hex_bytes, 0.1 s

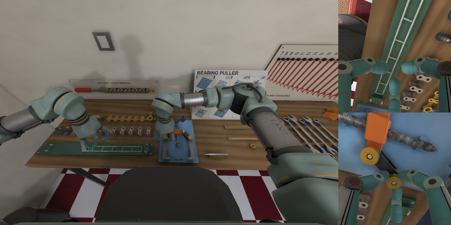R -18 517 312, 0 100 0, -21 0 -98, 19, tips 0 -18 147, 15 7 146, -14 12 147. L -320 467 262, 0 100 0, -75 0 66, 24, tips 0 20 133, 17 -10 133, -17 -10 133. Base. Head 0 46. Camera 567, 0 73 69, 100 0 0

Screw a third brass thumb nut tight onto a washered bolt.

8008008007FF801830F7B8008008007FF80D8007F27FF800800800800800800800D4B800800800800800800800800800800800800800800
